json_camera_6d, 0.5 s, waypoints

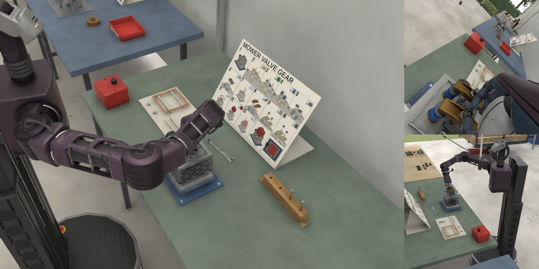R -39 14 1253, -1 71 70, -51 -61 61, 9, tips 15 24 90, 14 54 92, 6 37 62, -8 34 55, -18 32 50. Base. Camera 1080, 1 -71 -70
{"arm": {"position": [-0.039, 0.014, 1.253], "rotation": [-0.861, 0.354, -0.366, -0.509, -0.609, 0.608], "gripper": 0.009, "thumb": [0.015, 0.024, 0.090], "index": [0.014, 0.054, 0.092], "middle": [0.006, 0.037, 0.062], "ring": [-0.008, 0.034, 0.055], "little": [-0.018, 0.032, 0.050]}, "base": [0.000, 0.000, 0.000]}

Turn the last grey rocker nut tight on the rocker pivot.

{"arm": {"position": [-0.040, 0.016, 1.253], "rotation": [-0.821, 0.394, -0.414, -0.571, -0.576, 0.585], "gripper": 0.007, "thumb": [0.015, 0.027, 0.091], "index": [0.015, 0.052, 0.092], "middle": [0.005, 0.037, 0.062], "ring": [-0.008, 0.034, 0.055], "little": [-0.018, 0.033, 0.050]}, "base": [0.000, 0.000, 0.000]}
